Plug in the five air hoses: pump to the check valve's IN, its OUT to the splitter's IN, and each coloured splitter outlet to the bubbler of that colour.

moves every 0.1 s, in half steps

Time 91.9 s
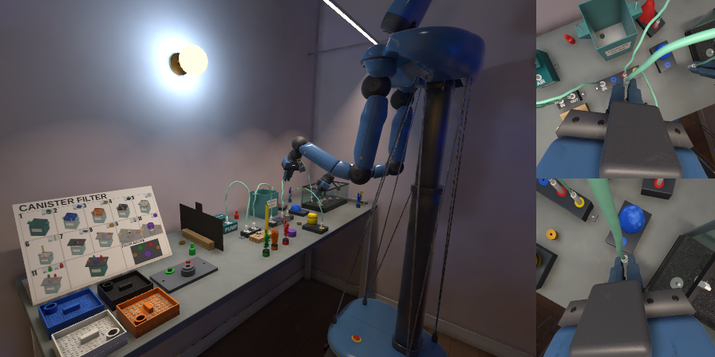C509 R570595638447585506501493600010e678537609 L524560598478584549594505534010e602537531

R442526496492518516500 L455584484517480500500
R458524498493512513500 L466596488513486500500
R471520498494508511500 L475602491509490499500
R481518500495508507500 L482602496506492500500
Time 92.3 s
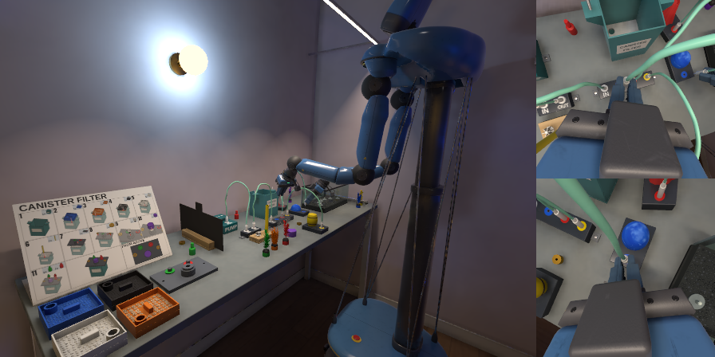C509 R561600637440580507511499599010e672537611 L517581596473579554590500544010e605537529

R490518499499506504500 L488600498504494501500
R494514500499502502500 L494588498
R496508501 L499570497
R498506499 L500550500500500500500
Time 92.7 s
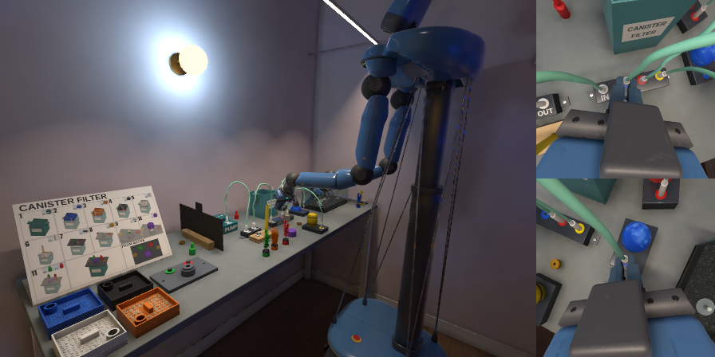C509 R560603637439579508513500599010e670537611 L515598595472579555589500546010e603537529

R500504500 L500536500
L502522501
L502510501
L502504501
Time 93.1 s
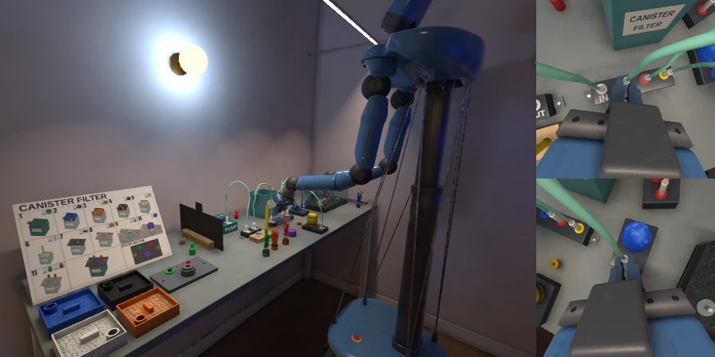C509 R560604637439579508513500599010e670537611 L515603595472579555589500546010e602537530

hold
hold
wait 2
R500510500499502502500 L501508498
R503518499 L501516498
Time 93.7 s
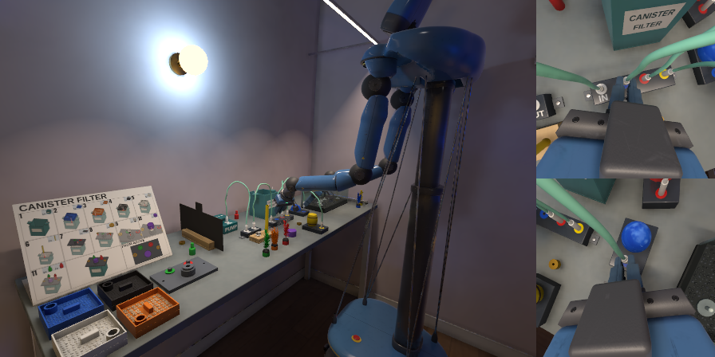C509 R560604637439579508513500599010e670537611 L516604595472579555589500546010e602537530

R503520499 L501518498
R500518500 L500516500
R500514500 L500512500
R500510500 L500510500
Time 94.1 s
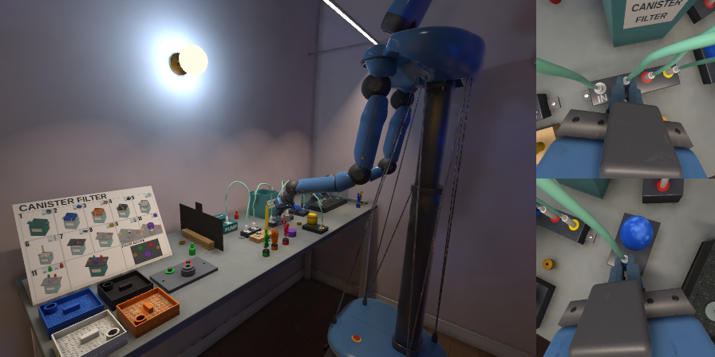C509 R560609637439579508513500599010e669537612 L516607595472579555589500546010e601537530

R500508500501500498500 L500510500
R500512500 L502512501498500499500
R503518499499500496500 L504516499496500499500
R503522499 L504522499
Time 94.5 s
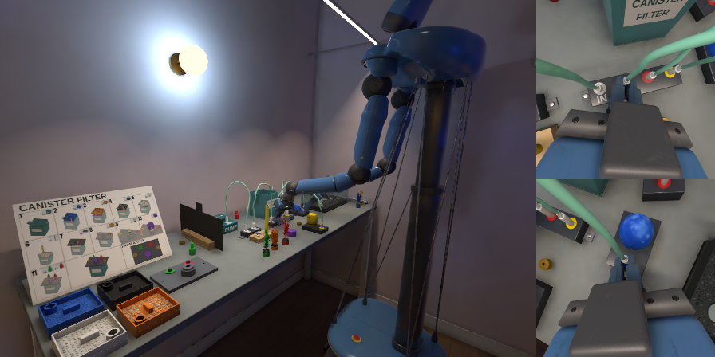C509 R560610637439579509514500599010e667537612 L516609595471579555589501546010e600537530

L503522499497500497500
hold
R503516499
hold
R503518499 L504518499495500496500
